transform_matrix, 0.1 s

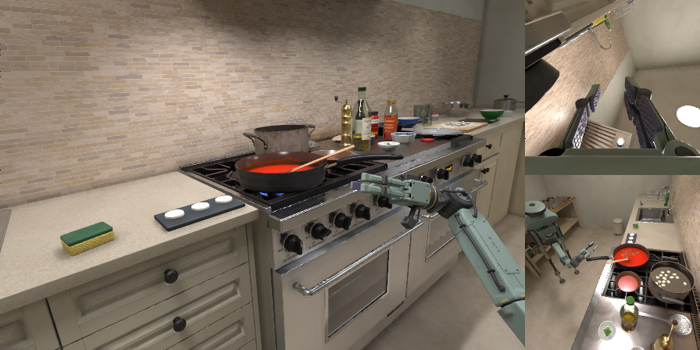R 885 217 994, -2 96 27, -90 -13 41, 40. Base. Camera 233 484 1224, 96 -4 -27, -6 -100 -6
matrix: -0.435 -0.900 -0.019 0.885 0.238 -0.135 0.962 0.217 -0.869 0.414 0.273 0.994; gripper: 0.040
base: 0.000 0.000 0.000

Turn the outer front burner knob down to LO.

matrix: -0.305 -0.945 0.119 0.896 0.050 0.109 0.993 0.223 -0.951 0.309 0.013 0.978
